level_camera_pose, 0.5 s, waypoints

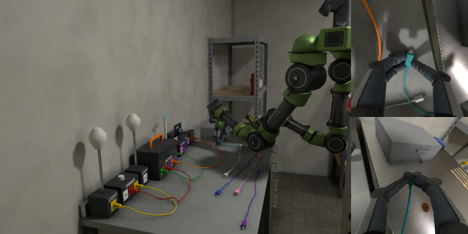R 400 471 1769, -44 44 78, 65 -45 61, 0, tips 0 -9 145, 12 -3 142, -12 15 147. L 248 507 1693, -7 100 7, 72 0 70, 8, tips 0 11 143, 12 -14 146, -12 -14 146. Base. Camera 526, -1 20 98, 100 4 0
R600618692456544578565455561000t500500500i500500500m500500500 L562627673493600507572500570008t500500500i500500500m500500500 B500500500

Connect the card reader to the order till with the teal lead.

R600618692457543579566455560000t500513494i500498499m500478490 L566615669492600505556500583000t500477488i500523489m500524489
